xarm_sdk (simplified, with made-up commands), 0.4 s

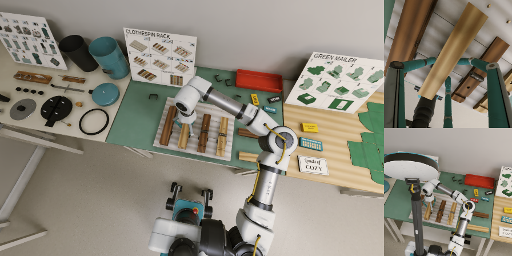R 560 84 885, 0 1 -100, 0 -100 -1, 53, tips 0 -38 199, 26 16 199, -26 15 199. Base. Camera 281 7 1635, 35 7 -93, 18 -98 0
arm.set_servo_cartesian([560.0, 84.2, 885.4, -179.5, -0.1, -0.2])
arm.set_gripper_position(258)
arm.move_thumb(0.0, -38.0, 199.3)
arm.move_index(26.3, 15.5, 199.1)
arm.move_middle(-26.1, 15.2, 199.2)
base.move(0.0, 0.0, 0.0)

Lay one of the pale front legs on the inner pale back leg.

arm.set_servo_cartesian([558.5, 83.8, 879.3, -179.5, -0.1, -0.3])
arm.set_gripper_position(182)
arm.move_thumb(0.0, -27.8, 197.4)
arm.move_index(24.7, 7.7, 198.1)
arm.move_middle(-26.5, 9.6, 198.7)
